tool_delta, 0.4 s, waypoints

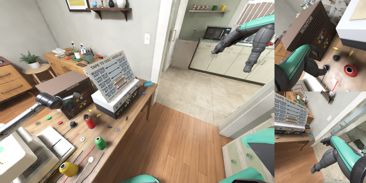R 312 111 304, -3 99 14, -27 -14 95, 96, tips 15 -12 123, 21 106 124, 4 106 125, -13 107 122, -28 104 102. L -420 494 377, 1 100 -1, 46 -2 -89, 54, tips 15 -12 124, 24 -81 125, 7 -81 125, -10 -40 66, -21 -39 60. Base. Head -15 38. Camera 656, 1 65 76, 100 -1 0

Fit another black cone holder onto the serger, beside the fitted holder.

R500500500500500500500 L539463603501499492499t500500500i500500500r500500500l500500499 B500500500
